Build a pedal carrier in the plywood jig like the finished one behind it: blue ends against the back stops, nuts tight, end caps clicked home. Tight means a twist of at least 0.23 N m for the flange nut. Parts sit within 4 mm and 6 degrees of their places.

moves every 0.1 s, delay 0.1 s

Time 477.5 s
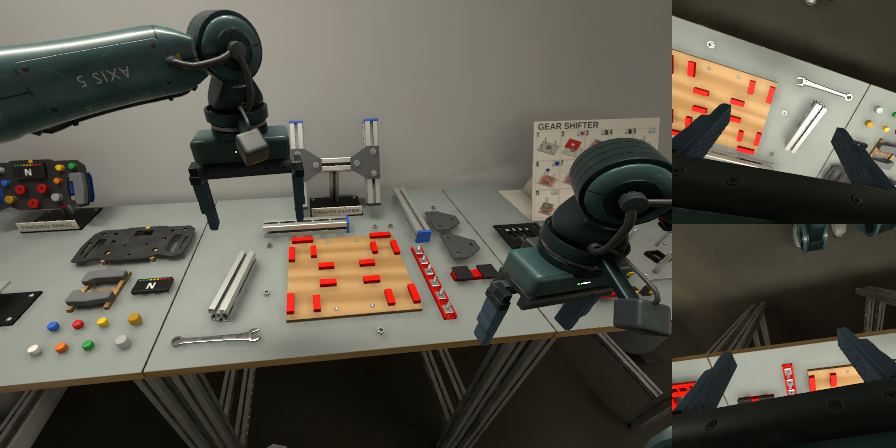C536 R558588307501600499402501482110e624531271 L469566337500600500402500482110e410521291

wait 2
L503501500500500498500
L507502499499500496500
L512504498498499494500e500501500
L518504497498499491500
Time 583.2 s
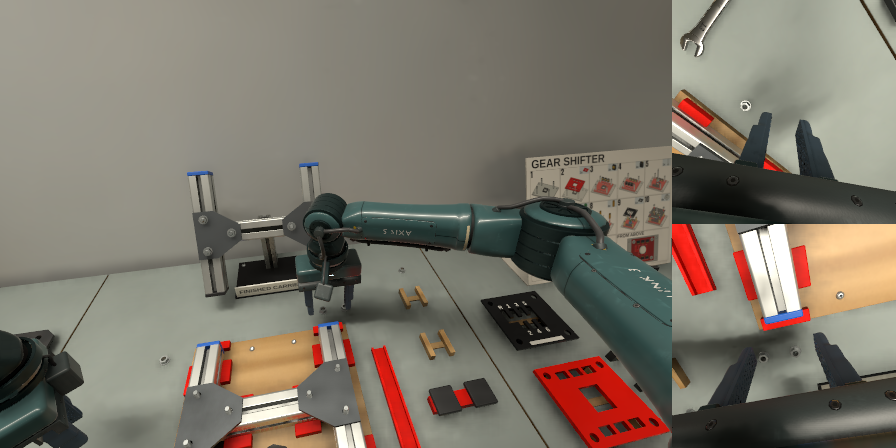C536 R494623342501600499402501482063e564560320 L412615287500600499431500572028e363552230

R494516518 L530528488500456499500
R498511507 L524522490500465499500
L517516493501474500500e504509511
L509508496500486500500
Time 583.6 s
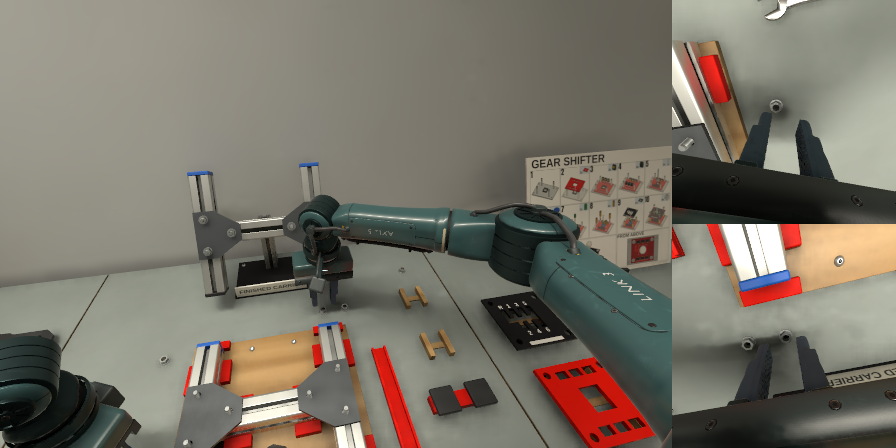C536 R491629351501600499402501482028e558562320 L424626282500600499402500521028e364559237

L503502499500495500500
hold
hold
R499507500500500500497 L500507500500494500497
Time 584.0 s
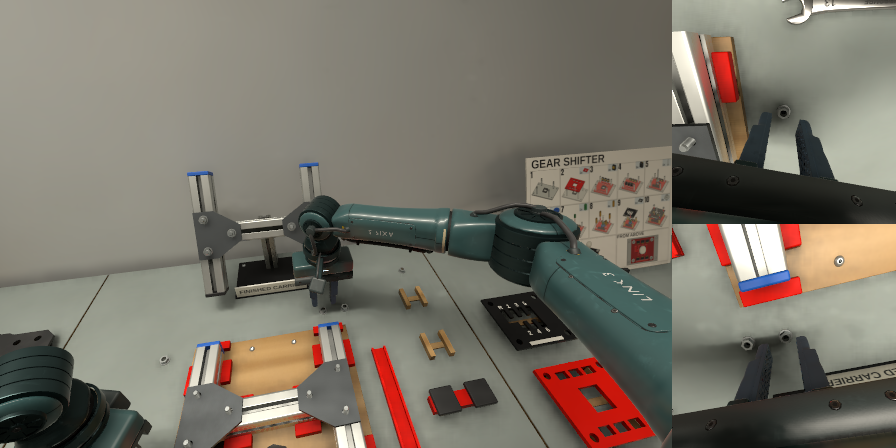C536 R491629351501600500402501482028e558562320 L426628281500600499400500508028e365560239

R498514500 L500514500500488500500
R498517500 L500517500500489500500
R499514500 L500515499500493500500
R500510500 L500510499
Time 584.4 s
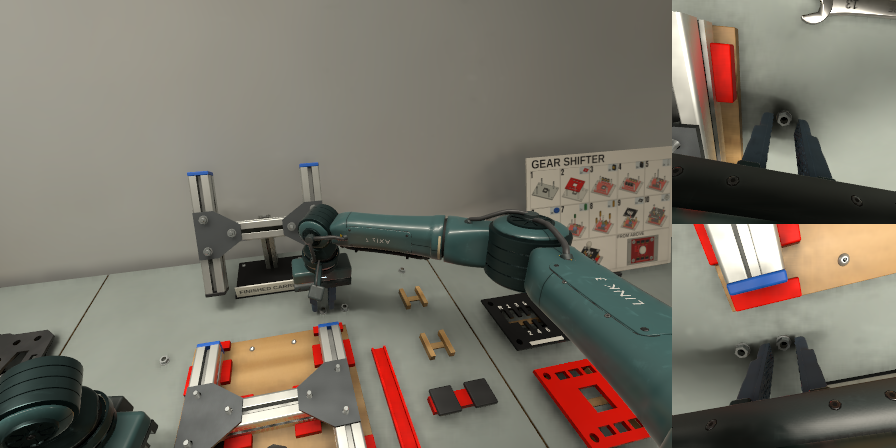C536 R490634351501600500402501482025e556564320 L426633281500600499400500496025e366562239

L500505500
R500501500
hold
R500500500500500500475 L500500500500500500475
hold
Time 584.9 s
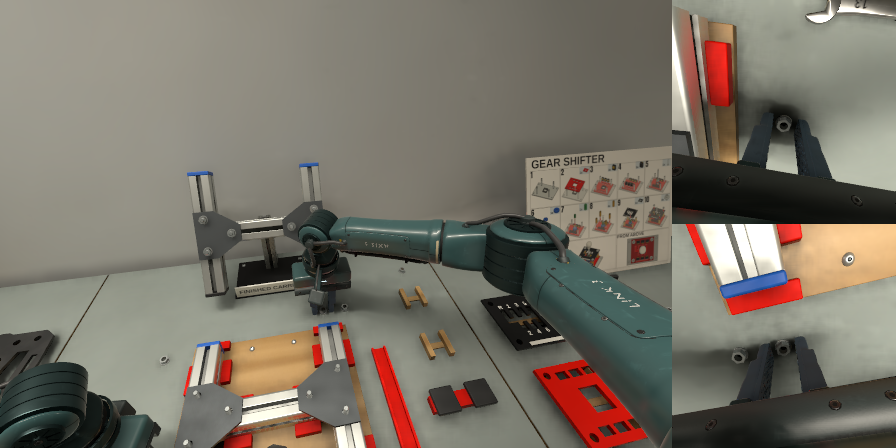C536 R490636351501600500402501481025e556565320 L426636281500600499400500493025e366563239

hold
hold
hold
hold
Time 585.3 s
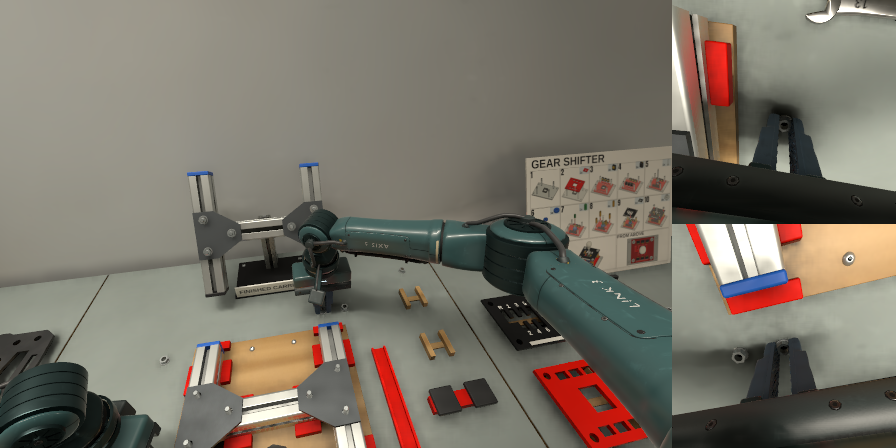C536 R490636351501600500402501481012e556565320 L426636281500600499400500493012e366563239

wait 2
R500495500 L500495500
R500489500 L501490501500498500500
R501481499500499500500 L501487508500490500500
R502475495500496500500 L502487517500480500500
R506468482500487500500 L505483527500467500500
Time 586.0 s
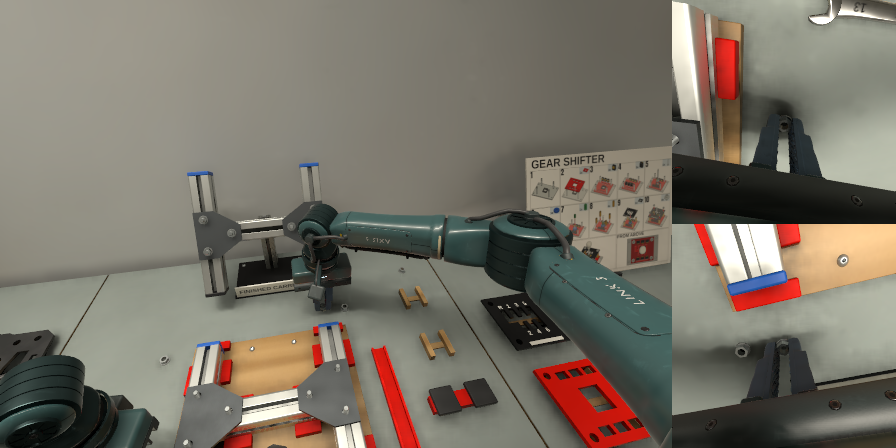C536 R490634351501600500402501481012e557563320 L426633282500600499400500491012e366562240

R510467468500478500500 L509479532500458500500
R512477454499469499500 L515476532500452500500e511501532
R511489445499462499500 L520476528501451500500
R503496441499458499500 L527476521501452500500
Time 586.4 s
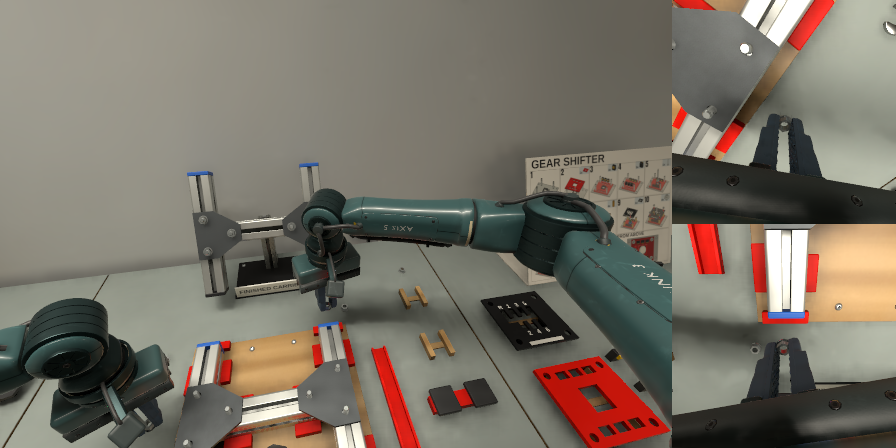C536 R494620339500600500411500454012e565557320 L430624295500600499423500437012e369564250

R494497440499458500500 L533479513500454500500
R486498442499459500500 L527490507500465500500
R483499447500462500500 L518502504500478500500
R484499458500470500500 L508505502500489500500
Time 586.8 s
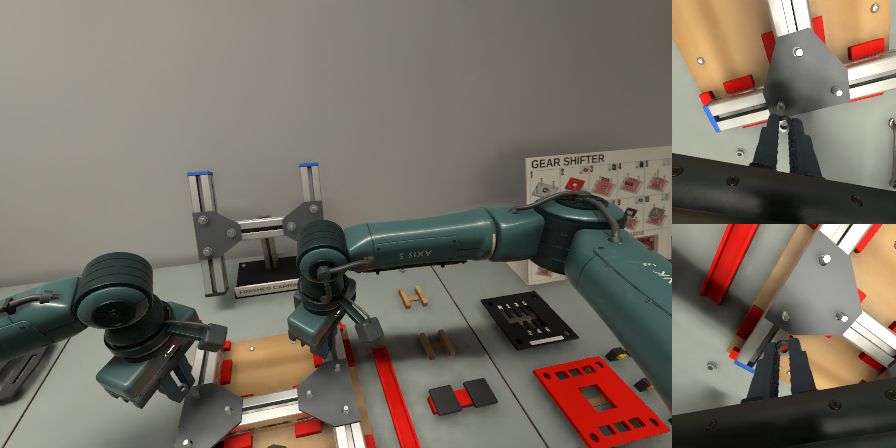C536 R493618318500600500446500416012e566557320 L441616301500600499470499405012e376566263

R488499470500479500500
R493499485499489500500
R497500495
hold
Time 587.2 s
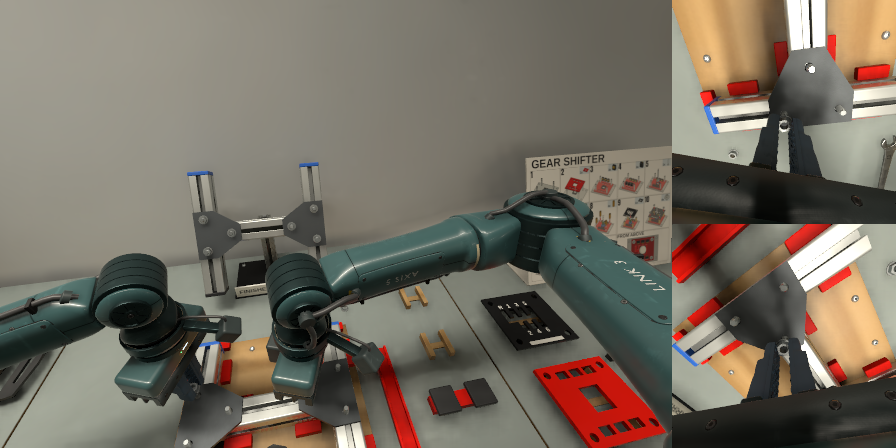C536 R487618302501600500484500401012e559557321 L444617302500600499484499401012e378567265

hold
hold
R500502500 L501503500
R500505500 L501505500
R500506500 L501506500
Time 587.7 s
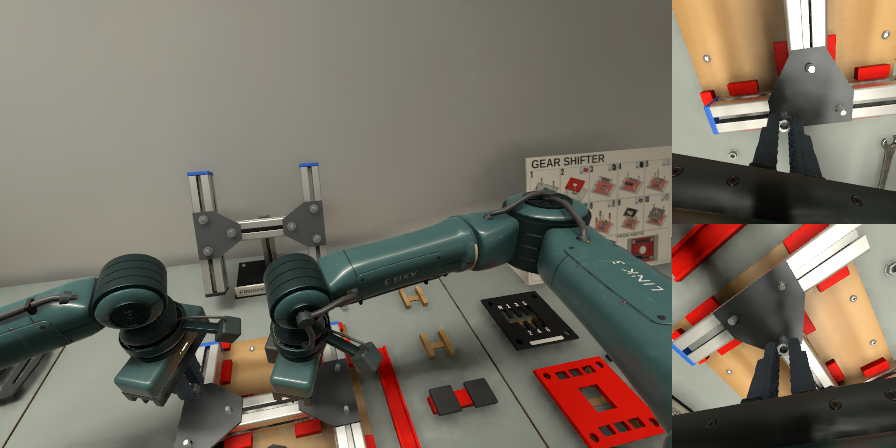C536 R487618302500600499484499401012e559557321 L444618302500600499483499401012e378568265

R500505500 L500505500
R500505501 L500506499
R500506501 L499506499
hold
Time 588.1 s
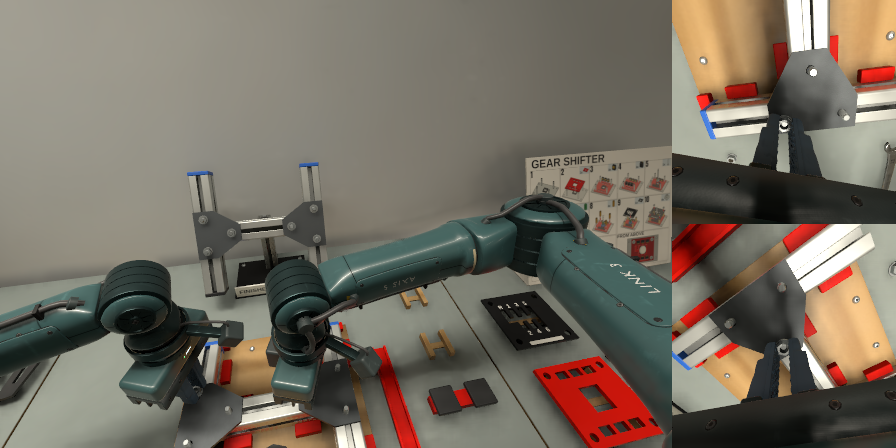C536 R487620302500600499483499401012e559558321 L444620301500600499483499401012e378569265

hold
hold
R500500500501524500500 L500501501500524500500
R500500500500549500500 L501500501500549500500e498491503
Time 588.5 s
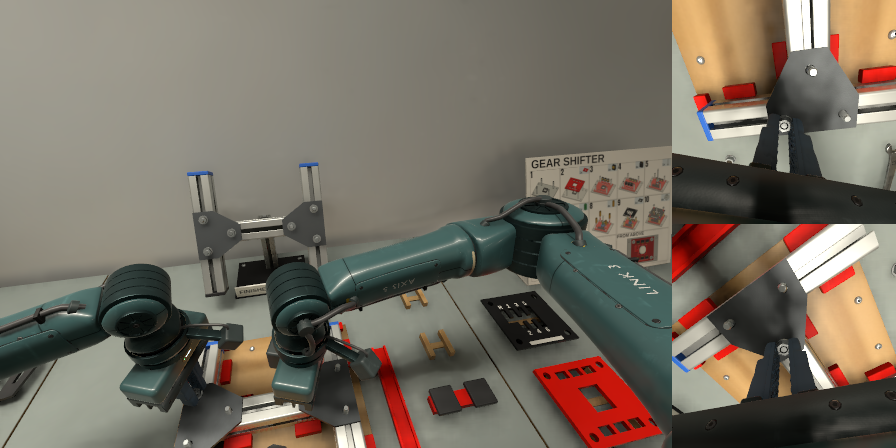C536 R487621302500600499484499401012e559559321 L444621301500600499483499401012e378569264

R500501501500560500500 L501500501500561500500
R500501501500561500500 L501501500500561499500
R500501501500562500500 L501501500500561499500
R500501500500562500500 L501501500500561500500
